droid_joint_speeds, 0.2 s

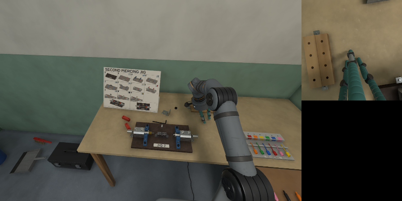R joints 40 -49 55 66 -49 76 57, 655 -143 25, 2 -41 -91, -83 -52 21, 35. Torso joints 672. Base. Camera 24 176 714, 75 7 -66, 9 -100 0

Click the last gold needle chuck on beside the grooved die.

[0.07, -0.08, 0.02, 0.06, 0.01, -0.13, 0.08, 1.00, 0.000, 0.000, 0.000, 0.00]
